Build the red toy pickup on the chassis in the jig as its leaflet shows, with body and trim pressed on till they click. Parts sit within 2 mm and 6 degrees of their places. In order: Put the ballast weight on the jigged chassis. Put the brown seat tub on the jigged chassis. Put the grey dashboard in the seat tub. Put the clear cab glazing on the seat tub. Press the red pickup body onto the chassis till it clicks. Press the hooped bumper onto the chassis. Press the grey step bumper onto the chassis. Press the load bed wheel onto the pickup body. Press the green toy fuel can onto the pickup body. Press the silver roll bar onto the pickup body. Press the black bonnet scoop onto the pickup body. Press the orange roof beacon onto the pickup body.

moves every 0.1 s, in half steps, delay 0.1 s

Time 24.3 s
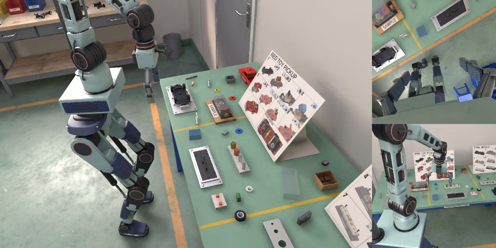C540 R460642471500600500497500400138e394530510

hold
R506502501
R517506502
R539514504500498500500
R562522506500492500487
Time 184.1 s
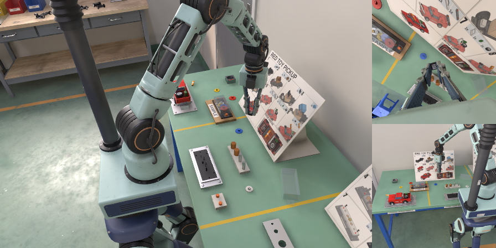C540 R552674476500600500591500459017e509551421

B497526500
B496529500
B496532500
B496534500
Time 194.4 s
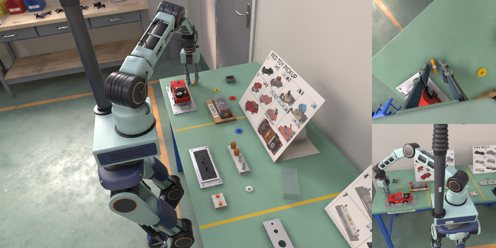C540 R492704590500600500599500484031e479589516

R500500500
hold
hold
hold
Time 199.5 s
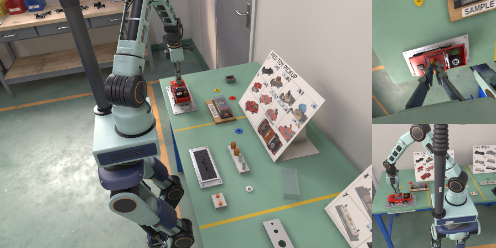C540 R475683559499600500521500402009e462553497

hold
R501502502502500499513
R501500502
hold
hold
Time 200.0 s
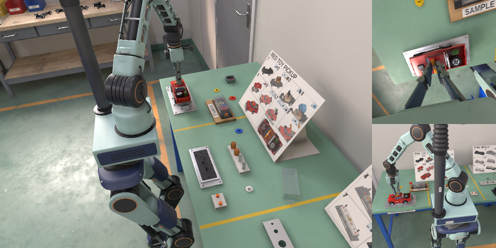C540 R475683559499600500521500402021e462552496

hold
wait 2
R500490500
R500478500
R500458500
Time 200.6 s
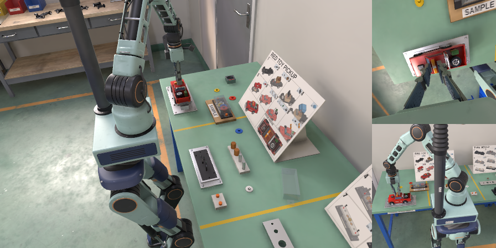C540 R475682559499600500521500402022e461552496

R500440500
R499418496
R497402490500500500508
R494398479
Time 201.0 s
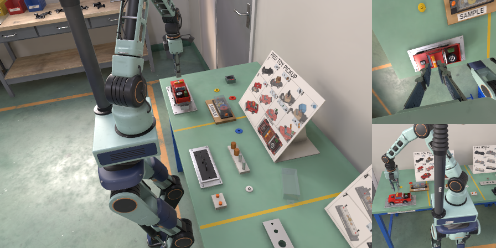C540 R475669559499600501522501402022e459547489

R489408468498502501540
R483444454498502501540
R480478447497500500540
R483498454497500500531
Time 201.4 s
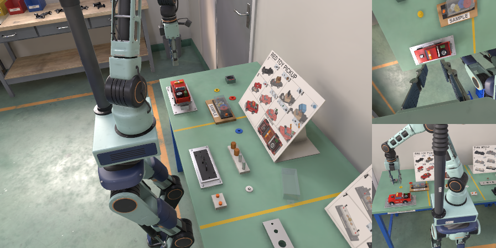C540 R473650552499600501521501402049e455538476

R490502472
R496502488
hold
hold
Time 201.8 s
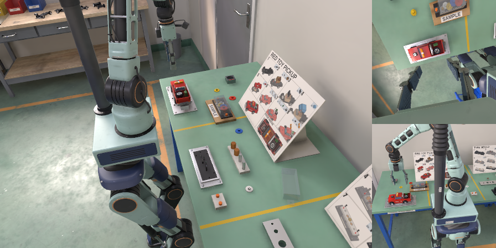C540 R470650545500600500521501402080e453536470

hold
hold
hold
hold
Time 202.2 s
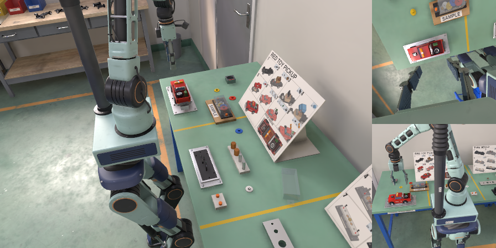C540 R470650545499600500521500402080e453536471

hold
hold
hold
hold
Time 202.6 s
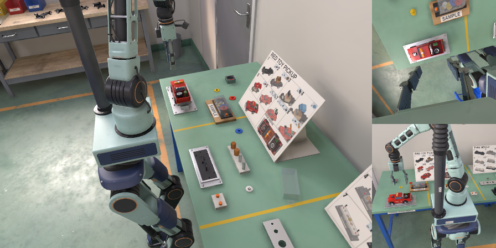C540 R470650545499600500521500402080e453536471

hold
hold
hold
hold
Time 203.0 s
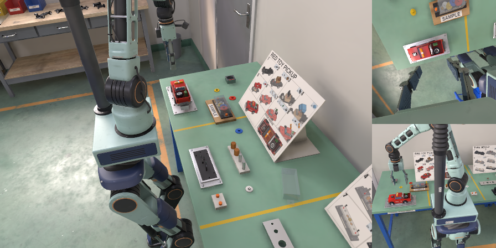C540 R470650545499600500521500402080e453536471

done
